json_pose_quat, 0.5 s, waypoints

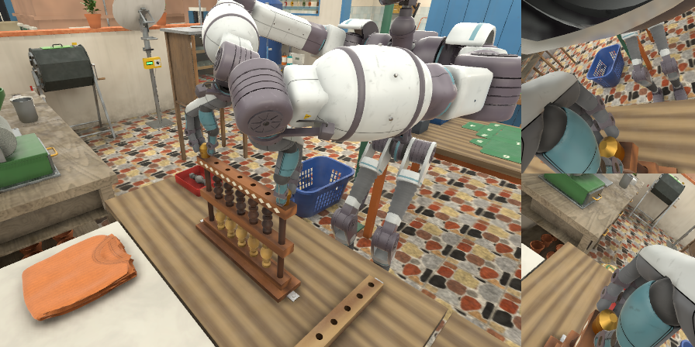R 789 -227 284, 0 0 -100, -3 -100 0, 24, tips 20 34 153, 35 79 155, 8 79 154. L 818 71 284, 0 -1 -100, 90 44 0, 24, tips 21 -34 153, 34 -79 155, 8 -78 153. Base. Camera 1247 396 623, -65 -59 -49, -67 74 0
{"right": {"position": [0.789, -0.227, 0.284], "rotation": [0.000, 1.000, -0.016, 0.001], "gripper": 0.024, "thumb": [0.020, 0.034, 0.153], "index": [0.035, 0.079, 0.155], "middle": [0.008, 0.079, 0.154]}, "left": {"position": [0.818, 0.071, 0.284], "rotation": [0.004, 0.529, 0.849, -0.005], "gripper": 0.024, "thumb": [0.021, -0.034, 0.153], "index": [0.034, -0.079, 0.155], "middle": [0.008, -0.078, 0.153]}, "base": [0.000, 0.000, 0.000]}

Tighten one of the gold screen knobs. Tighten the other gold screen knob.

{"right": {"position": [0.788, -0.228, 0.283], "rotation": [0.003, 1.000, -0.029, -0.003], "gripper": 0.036, "thumb": [0.021, 0.028, 0.153], "index": [0.034, 0.088, 0.154], "middle": [0.008, 0.087, 0.154]}, "left": {"position": [0.818, 0.072, 0.284], "rotation": [-0.002, 0.537, 0.843, 0.000], "gripper": 0.035, "thumb": [0.021, -0.028, 0.153], "index": [0.034, -0.086, 0.154], "middle": [0.008, -0.087, 0.154]}}
